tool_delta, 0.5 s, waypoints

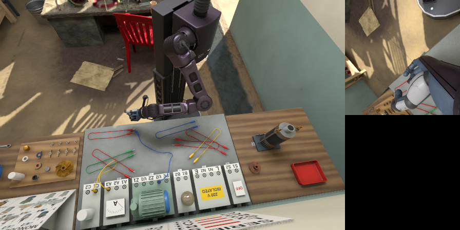R -243 874 455, -100 5 -1, 5 96 26, 21, tips 14 16 90, 14 63 91, 5 36 62, -8 34 55, -18 33 50. Base. Camera 1026, 3 89 46, 100 -3 0

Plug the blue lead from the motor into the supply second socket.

R478517487499449433501t500500500i500500500m500500500r500500500l500500500 B500500500
